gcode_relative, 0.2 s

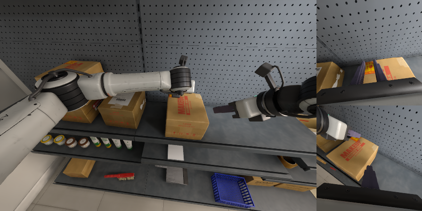R 489 -212 1070, 61 27 -74, 40 -92 0, 0. L 632 -41 1062, 77 -3 -64, -4 -100 0, 30. Base. Head 5 41. Camera 154 7 1371, 75 6 -66, 8 -100 0

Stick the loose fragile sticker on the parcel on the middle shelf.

T2 G91 G1 X-0.1 Y-0.1 Z-9.3
